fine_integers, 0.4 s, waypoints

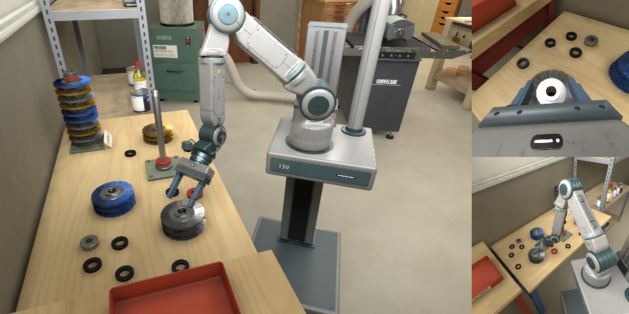R 397 -342 104, 74 -21 -64, -28 -96 0, 70. Base. Camera 1102 27 730, -82 -23 -52, -28 96 1
39720,-34179,10402,27146,-3879,12723,7014,0,0,0

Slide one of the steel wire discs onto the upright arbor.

39693,-34075,6900,27144,-3881,12728,7014,10,0,1
